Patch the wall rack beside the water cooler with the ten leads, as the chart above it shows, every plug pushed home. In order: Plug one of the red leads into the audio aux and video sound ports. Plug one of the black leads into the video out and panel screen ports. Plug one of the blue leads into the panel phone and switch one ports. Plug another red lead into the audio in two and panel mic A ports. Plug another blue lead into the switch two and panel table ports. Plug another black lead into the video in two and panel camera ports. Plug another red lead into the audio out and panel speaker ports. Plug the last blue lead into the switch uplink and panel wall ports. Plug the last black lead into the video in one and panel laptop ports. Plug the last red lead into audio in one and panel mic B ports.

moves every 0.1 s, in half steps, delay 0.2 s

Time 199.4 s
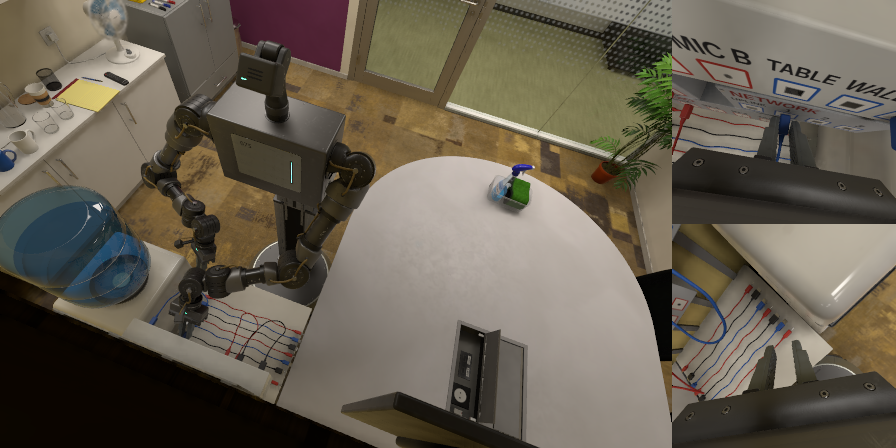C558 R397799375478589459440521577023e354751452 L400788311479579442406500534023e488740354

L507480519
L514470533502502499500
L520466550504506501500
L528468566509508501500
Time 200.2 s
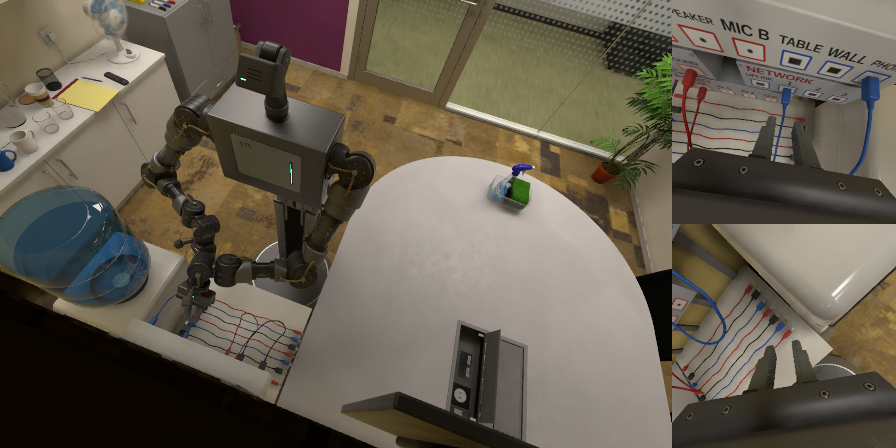C558 R397799374478589459440521577023e354751452 L406780326476582448408498539023e496747358

L592532561514476504500
R502500499 L593538554512472504500
L594542549512470504500e576524515
L596544542510468503500e577518513
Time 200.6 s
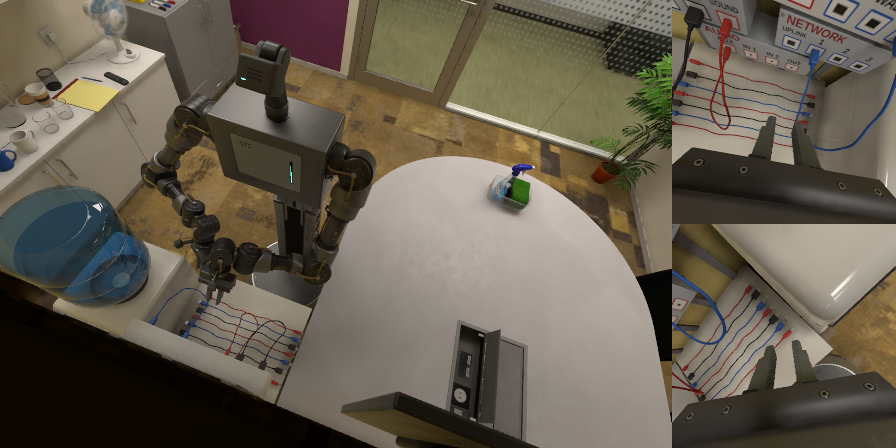C558 R397799375478589459440521577023e354751452 L422782341478586454405492530023e509756364

L596546532509466501500e573510504
R500502500500502500500 L595548517506462500500e570504494
R501510496501510502500 L591550504504460499500
R501518491503518503500 L585550495501462497500
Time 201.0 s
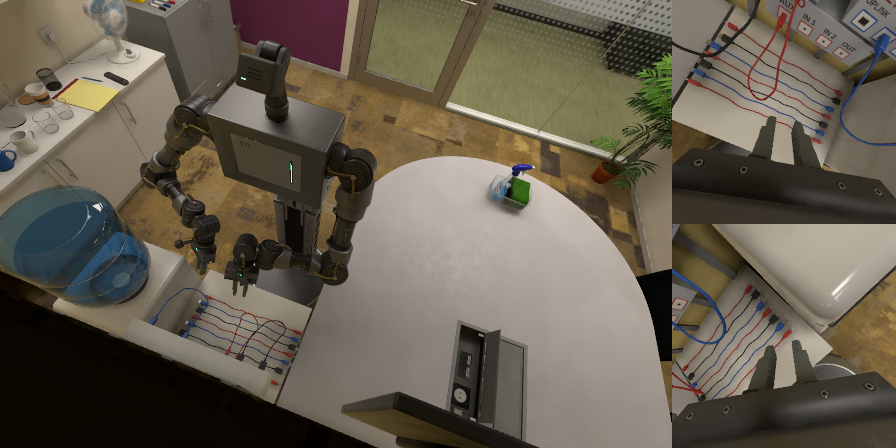C558 R397799375478589459440521577023e354751452 L442791350486589456401488508023e525759365

R502526489506524504500 L580550486503462497500
R505530490506528504500 L576550481502462495500
R503532490506530504500 L572548483501462496500
R502536489508532504500 L567546480499464496500
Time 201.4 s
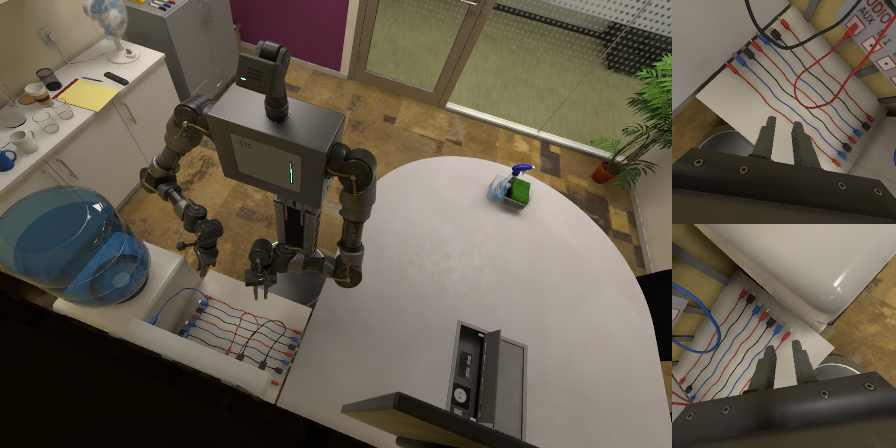C558 R397803373472589464448518584023e356752446 L460801349499590456403489480023e537759364

R502536489508534504500 L561548476498464494500
R504536486508536504500 L556550472495462493500
R504536486508534504500 L544550469494464494500
R504538486506534506500 L537548466493464492500
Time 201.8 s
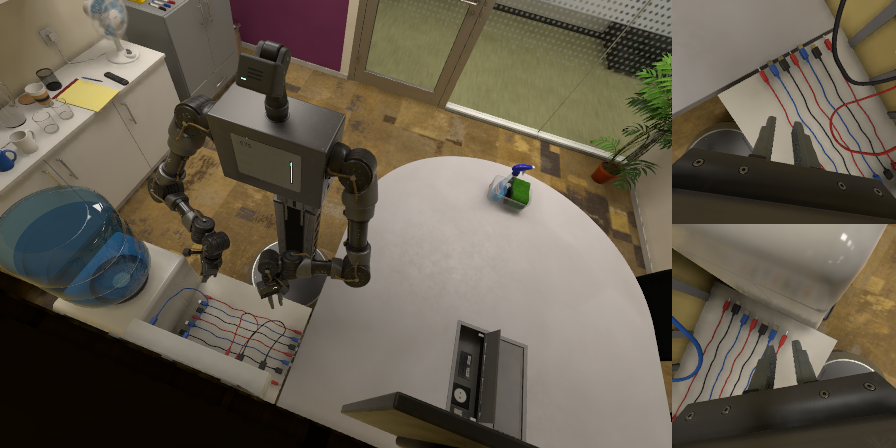C558 R398810371462589476469512594023e364756439 L474811345514589457411492454023e544758364

R502540487507534508500 L533546467495464491500
R502540487505534509500 L530540470495464491500
R501540485506534511500 L529538473494464489500
R504540486506532511500 L525532474496464489500
